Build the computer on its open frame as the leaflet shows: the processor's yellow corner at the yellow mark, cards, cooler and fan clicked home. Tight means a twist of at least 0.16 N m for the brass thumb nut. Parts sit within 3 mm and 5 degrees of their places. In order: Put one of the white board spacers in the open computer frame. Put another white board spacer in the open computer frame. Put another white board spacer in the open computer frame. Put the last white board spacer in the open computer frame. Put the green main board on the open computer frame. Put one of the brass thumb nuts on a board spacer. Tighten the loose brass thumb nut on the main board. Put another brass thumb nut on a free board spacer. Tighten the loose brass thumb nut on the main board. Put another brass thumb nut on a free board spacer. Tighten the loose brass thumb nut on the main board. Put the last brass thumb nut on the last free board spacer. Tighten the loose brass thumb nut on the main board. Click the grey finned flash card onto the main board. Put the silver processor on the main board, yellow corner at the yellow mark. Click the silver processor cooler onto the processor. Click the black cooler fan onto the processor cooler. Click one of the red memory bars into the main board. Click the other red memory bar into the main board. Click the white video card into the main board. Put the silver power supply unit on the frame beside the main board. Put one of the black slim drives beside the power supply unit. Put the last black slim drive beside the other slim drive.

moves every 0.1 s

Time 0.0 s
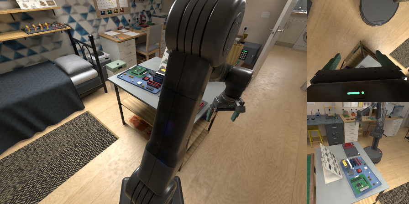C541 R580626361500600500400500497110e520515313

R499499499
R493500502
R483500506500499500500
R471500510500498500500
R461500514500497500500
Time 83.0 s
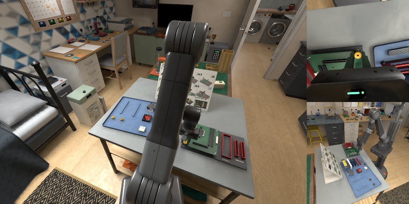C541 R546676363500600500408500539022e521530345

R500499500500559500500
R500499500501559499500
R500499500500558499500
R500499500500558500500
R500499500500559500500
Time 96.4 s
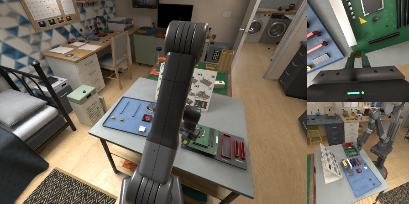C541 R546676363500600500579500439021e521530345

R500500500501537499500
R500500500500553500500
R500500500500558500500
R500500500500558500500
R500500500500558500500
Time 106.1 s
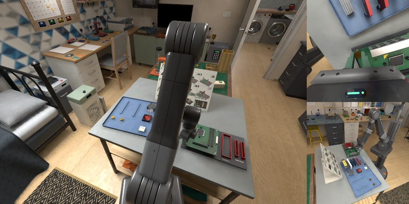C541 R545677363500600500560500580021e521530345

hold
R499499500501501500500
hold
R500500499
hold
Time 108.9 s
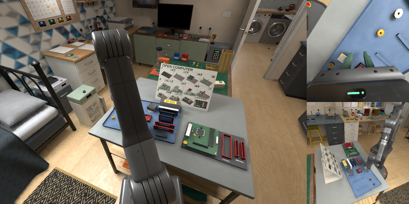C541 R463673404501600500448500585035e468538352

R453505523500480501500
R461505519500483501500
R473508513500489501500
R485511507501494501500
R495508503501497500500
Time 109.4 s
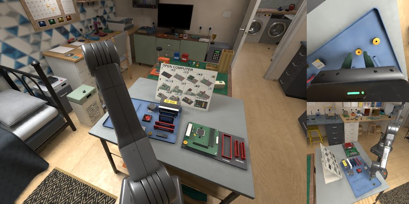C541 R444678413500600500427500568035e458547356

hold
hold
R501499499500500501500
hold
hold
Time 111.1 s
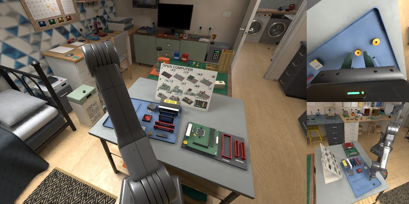C541 R444678414500600500426500568035e458547357

R501515500500499500500
R501512500
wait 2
R501499499500500500466
R501499499
hold
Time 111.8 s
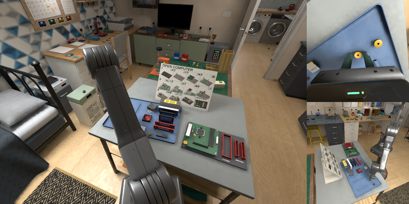C541 R444683414500600500426500567035e457550359

hold
hold
hold
hold
hold
R500489499
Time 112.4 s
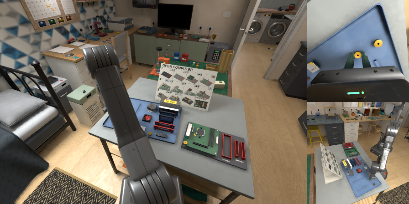C541 R444682414500600500426500567022e457550359

R501477499
R505465498500498500500
R511458498500495500500
R527459495500486500500
R543466492500478500500
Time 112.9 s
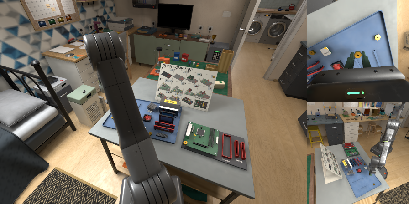C541 R453663412500600500416500555022e464538351

R554479490500472500500
R560491489499468500500
R562498488499467499500
R562500488500467499500
R562500488501467500500
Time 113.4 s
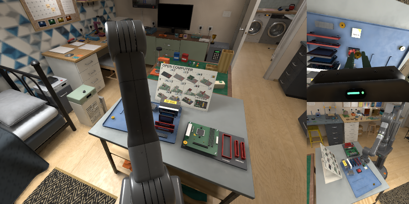C541 R485660406500600500400500498022e481530347

R562499489500467500500
R563499488500466499500
R562500488500466499500
R562499489500467499500
R562499489500467499500
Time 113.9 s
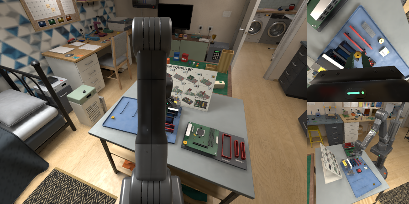C541 R519659401499600500420499440022e499528346

R562499489501466499500
R562500489501466499500
R562500489500467499500
R562499489500467499500
R562499489500466499500
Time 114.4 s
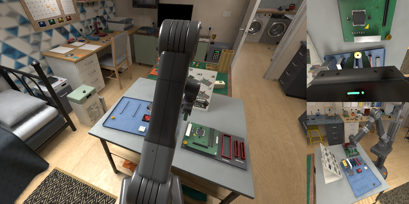C541 R549659395499600500465500406022e517530345

R562499488500466499500
R562500489500467499500
R561500489500467499500
R560499489500467499500
R558500489500468499500
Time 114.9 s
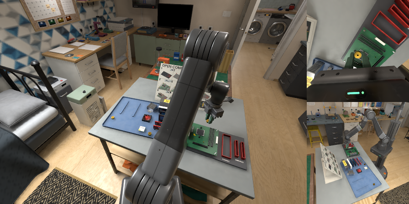C541 R586660389500600500533500406022e535535344

R550505490500472500500
R540511492500478500500
R523516495500487499500
R509517498500495499500
R501510499501498499500
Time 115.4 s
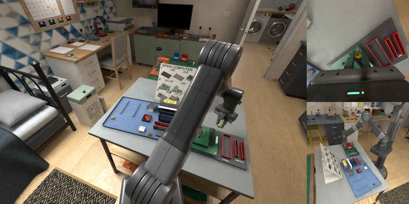C541 R601667386500600499558500419022e547543346

R499503499
R499499499
hold
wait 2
R498499499
hold
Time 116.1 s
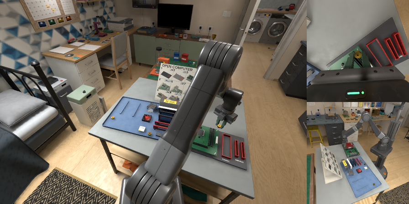C541 R601667386500600500558500419022e547544346

R498498500
hold
R499499499
hold
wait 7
R499508499
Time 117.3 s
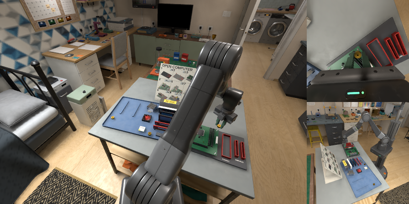C541 R601667386500600500558500419022e547544346

R499517498
R499516498
R500510499
R500507499
R499507499
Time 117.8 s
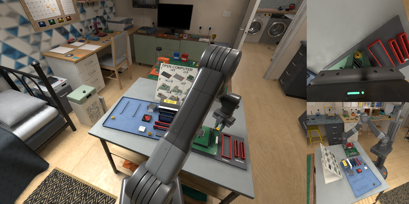C541 R601675386500600500558500419022e550548349

R499504499
R499501499
hold
hold
R499500499500525500500
R499500499500550500500
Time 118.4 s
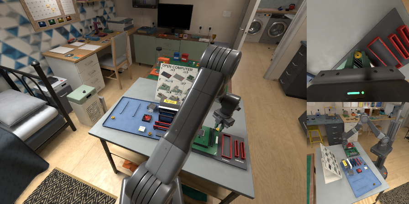C541 R601676386500600500536500407022e550548350

R499500499500558500500
R499500499499559500500
R499500499500559500500
R499500499500558500500
R499500499500559500500
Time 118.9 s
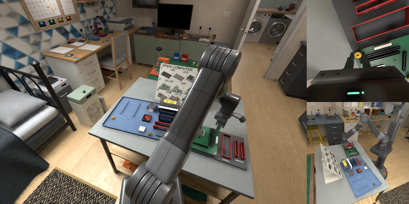C541 R601676386500600500433500426022e550548350

R499500499500559500500
R499500499500558500500
R499500499500558500500
R499500499500559500500
R499500499500559500500
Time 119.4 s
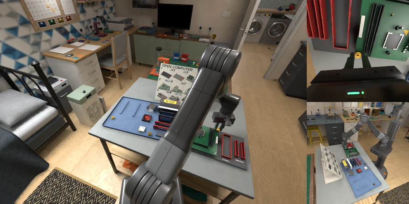C541 R601676386500600500404500527022e550548350

R499500499500558500500
R499500499500558500500
R499500499500559500500
R499500499500559500500
R499500499500558500500
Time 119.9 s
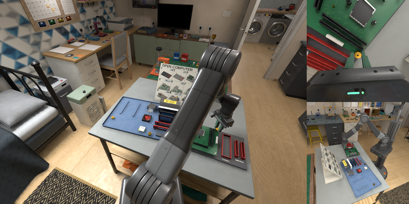C541 R601676386500600500470500595022e550548350

R499499499500558500500
R499499499500559500500
R499499499500559500500
R499499499500559500500
R499499499500559500500
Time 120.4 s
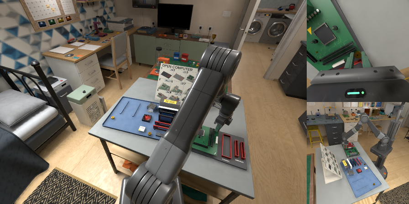C541 R601676386500600500580500561022e550548350

R499499499500558500500
R499499499500558500500
R499499499500558500500
R499499499500554500500
R499499499500534500500
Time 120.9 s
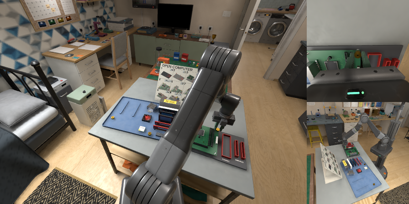C541 R601676386500600500593500463022e550548350

R499499499499512500500
hold
R499499499500500500500
R499499499500500500510
R499499499500500500506
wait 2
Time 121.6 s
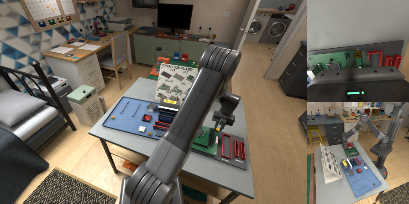C541 R601676386500600500591500459028e550548350

hold
hold
R499499499500496500500
R499499499500476500500
R500499499501454500500
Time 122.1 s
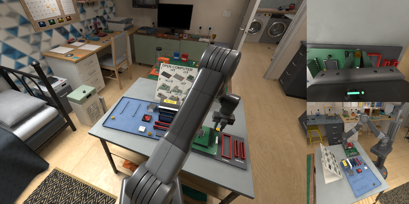C541 R601676386500600499599500483028e550548350

R500499500501443500500
R499499499500442500500
R499499499500442500500
R499499499500441500500
R499499499500441500500
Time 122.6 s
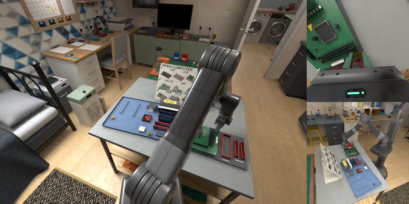C541 R601676386500600500559500581028e550548350

R499499499500442500500
R499499499500442500500
R499499499500441500500
R499499500500441500500
R499499500500442500500
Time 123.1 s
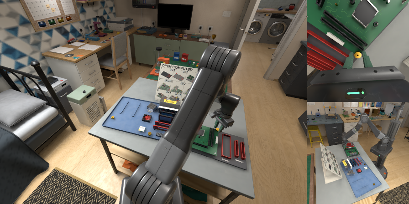C541 R601676386500600500454500589028e550548350

R499499499500442500500
R500499499500442500500
R500499499500441500500
R499499499500441500500
R499499499500442500500
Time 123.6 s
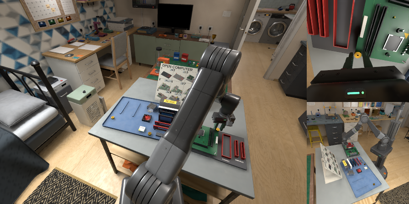C541 R601676386500600500400500499028e550548350

R499499499500442500500
R499499499500441500500
R499499499500441500500
R499499499500442500500
R499499499500442500500
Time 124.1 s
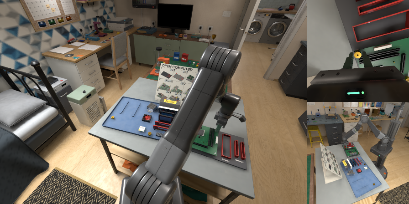C541 R601676386500600500456500410028e550548350

R499499499500442500500
R500499499501441500500
R500499499501441500500
R499499499500446500500
R499499500500466500500
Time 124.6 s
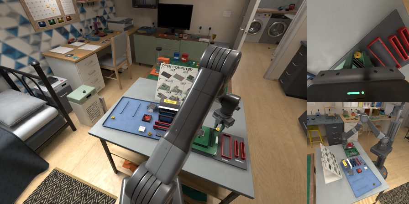C541 R601676386500600500555500416028e550548350

hold
hold
hold
R499499499500500500472
hold
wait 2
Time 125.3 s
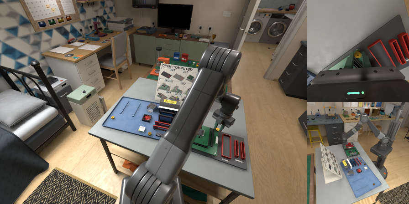C541 R601676386500600500558500419022e550548350

hold
hold
R499499499500513500500
R499499499500537499500
R499499499500553499500
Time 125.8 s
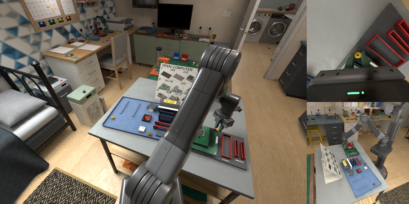C541 R601676386500600500526500403021e550548350

R499499499500558500500
R499499499500558500500
R499499499500558500500
R499499499500559500500
R499499499500559500500
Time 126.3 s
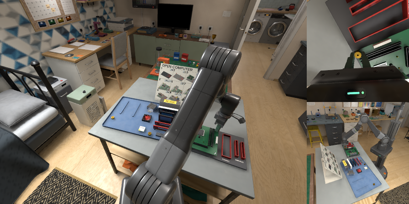C541 R601676386500600500425500434021e550548350

R499499499500558500500
R499499499500558500500
R499499499500559500500
R499499499500559500500
R499499499500558500500
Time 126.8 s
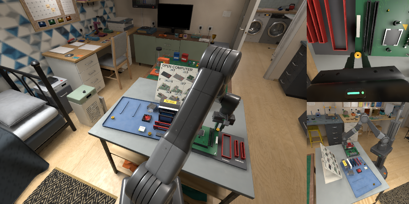C541 R601676386500600500404500527021e550548350

R499499499500558499500
R499499499500559499500
R499499499500559500500
R499499499500558500500
R499499499500558500500
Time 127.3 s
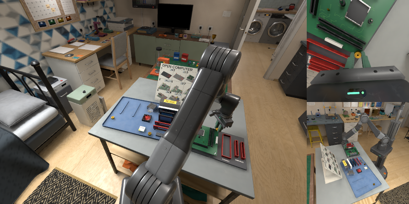C541 R601676386500600500481500598021e550548350

R499499499500559500500
R499499499500559500500
R499499499500558500500
R499499499500558500500
R499499499501559500500
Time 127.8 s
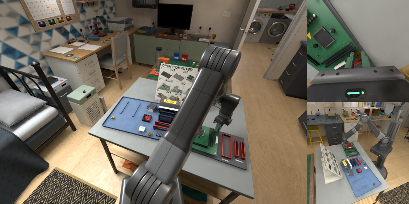C541 R601676386500600500585500552021e550548350

R499499499500559500500
R499499499500559500500
R499499499500558500500
R499499499500545499500
R499499499500522500500
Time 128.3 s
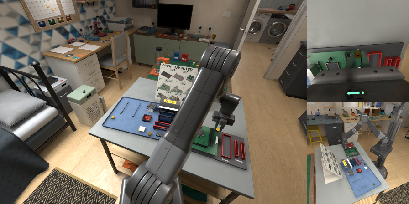C541 R601676386500600500593500464021e550548350

R499499499500506500500
hold
hold
R499499499500500500510
R499499499500500500507
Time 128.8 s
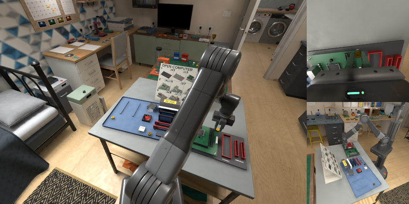C541 R601676386500600500591500459021e550548350

hold
hold
R499499499500486500500
R500499499500463500500
R500499500500447500500
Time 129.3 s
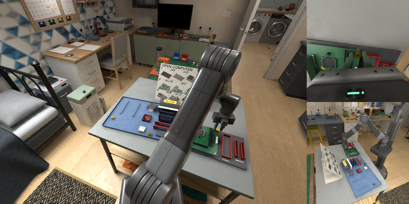C541 R601676386500600499600500494028e550548350

R499499500501442500500
R499499499501442500500
R499499498500442500500
R499499499500441500500
R499499500500441500500
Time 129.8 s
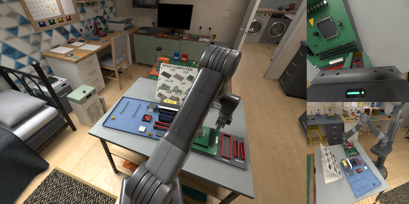C541 R601676386500600500550500587028e550548350

R499499499500442500500
R499499499500442500500
R499499499500442500500
R500499499500441500500
R499499499500441500500
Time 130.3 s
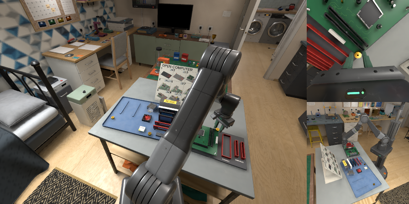C541 R601676386500600500445500583028e550548350

R499499499500442500500
R499499499500442500500
R500499499500441500500
R500499499500441500500
R499499499500442500500
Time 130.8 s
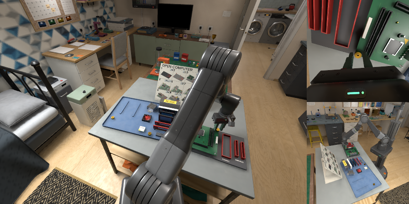C541 R601676386500600500400500499028e550548350

R499499500501442500500
R499499500501441500500
R499499499500441499500
R499499499500442499500
R499499499500442500500
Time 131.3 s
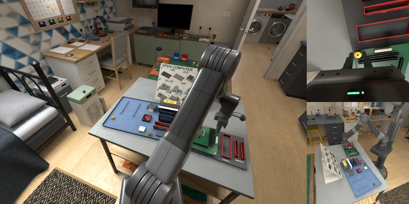C541 R601676386500600500466500406028e550548350

R500499499500442500500
R499499499500442500500
R499499499500441500500
R499499499500454500500
R499499499500478500500
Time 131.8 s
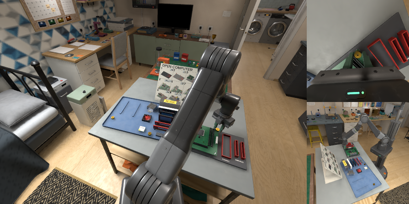C541 R601676386500600500555500416028e550548350

hold
hold
R500499499501501500472
hold
R499499499500500500500
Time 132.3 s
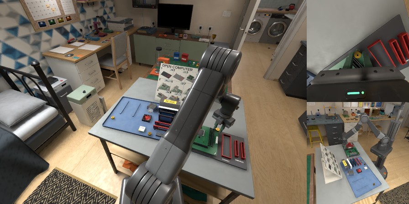C541 R601676386500600500558500419028e550548350

hold
hold
hold
R499499499500504500500
R499499499500525500500
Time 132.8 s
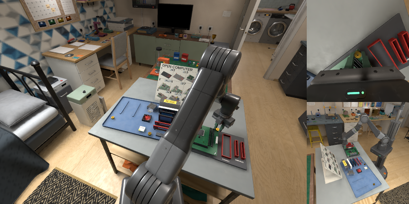C541 R601676386500600500552500415022e550548350

R500499499500547500500
R500499499500556500500
R500499499500558499500
R500499499500559499500
R500499499500559500500
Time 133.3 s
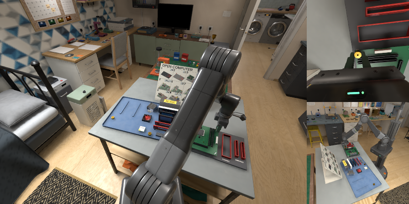C541 R601676386500600500451500413022e550548350

R499499499501558500500
R499499499500558500500
R499499499500559500500
R499499499500559500500
R499499499500558500500
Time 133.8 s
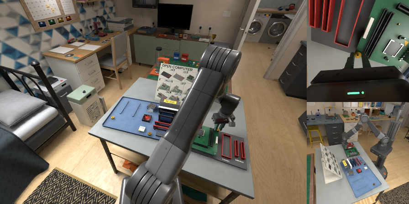C541 R601676386500600500400500505022e550548350

R499499499500558500500
R499499499500559500500
R499499499500559500500
R499499499500558500500
R499499499501558500500
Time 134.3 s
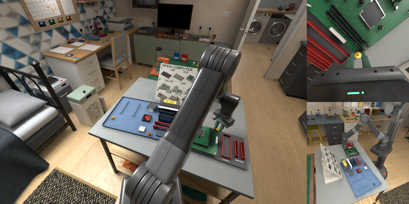C541 R601676386500600500460500592022e550548350

R499499499501559500500
R499499499500559501500
R499499499500559501500
R499499499500558500500
R499499499500558500500
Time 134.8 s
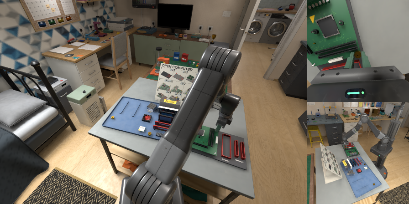C541 R601676386500600500564500577021e550548350

R499499499500559500500
R499499499500559500500
R499499499500558500500
R499499499500558500500
R499499499500555500500
